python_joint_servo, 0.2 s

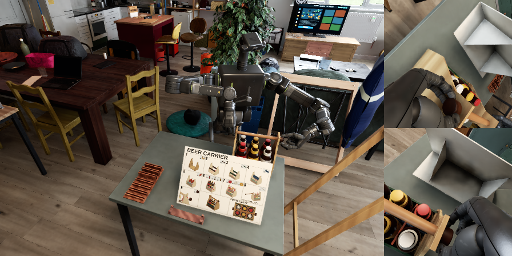R joints 113 42 -100 124 85 -79 105, 389 -96 238, -22 28 -93, 91 -28 -30, 14, tips 15 26 124, 18 66 126, 6 44 72, -10 41 64, -21 39 58. L joints 57 55 -49 92 121 -73 88, 464 160 235, -27 -96 1, -38 11 92, 23, tips 16 -28 124, 25 -66 125, 6 -67 125, -10 -43 56, -22 -42 51. Torso joints 315. Base. Camera 1396 -379 993, -81 4 -59, 4 100 1
right.servo_j([1.975, 0.740, -1.740, 2.162, 1.478, -1.373, 1.831])
right.gripper.move(0.014)
right.move_thumb(0.015, 0.026, 0.124)
right.move_index(0.018, 0.066, 0.126)
right.move_middle(0.006, 0.044, 0.072)
right.move_ring(-0.010, 0.041, 0.064)
right.move_little(-0.021, 0.039, 0.058)
left.servo_j([0.991, 0.961, -0.856, 1.598, 2.109, -1.279, 1.532])
left.gripper.move(0.023)
left.move_thumb(0.016, -0.028, 0.124)
left.move_index(0.025, -0.066, 0.125)
left.move_middle(0.006, -0.067, 0.125)
left.move_ring(-0.010, -0.043, 0.056)
left.move_little(-0.022, -0.042, 0.051)
torso.move(0.315)
base.move(0.000, 0.000, 0.000)

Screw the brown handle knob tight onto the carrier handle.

right.servo_j([1.944, 0.744, -1.722, 2.077, 1.593, -1.364, 1.741])
right.gripper.move(0.000)
right.move_thumb(0.019, 0.059, 0.111)
right.move_index(0.021, 0.034, 0.111)
right.move_middle(0.006, 0.044, 0.069)
right.move_ring(-0.010, 0.041, 0.061)
right.move_little(-0.020, 0.040, 0.055)
left.servo_j([0.751, 1.006, -0.695, 1.701, 2.168, -0.981, 1.051])
left.gripper.move(0.008)
left.move_thumb(0.019, -0.061, 0.111)
left.move_index(0.022, -0.049, 0.119)
left.move_middle(0.006, -0.050, 0.117)
left.move_ring(-0.011, -0.043, 0.056)
